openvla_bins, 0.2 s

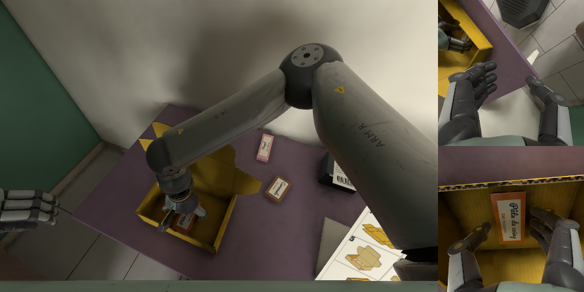R -99 210 623, 0 62 79, -93 -29 23, 69, tips 0 -44 145, 23 42 147, 0 42 147, -23 42 147. L -414 168 456, 40 44 80, -86 49 15, 50, tips 0 35 145, 23 -33 147, 0 -33 146, -23 -33 146. Base. Head 0 52. Camera 655, 0 -61 -79

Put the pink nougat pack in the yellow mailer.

129 113 109 128 128 128 142 128 128 128 128 128 128 128 128 128 128 128 128 128 128 128 128 128 128 100 128 128 128 128 128 128 128 128 128 128 128 128 128 128 128 128 128
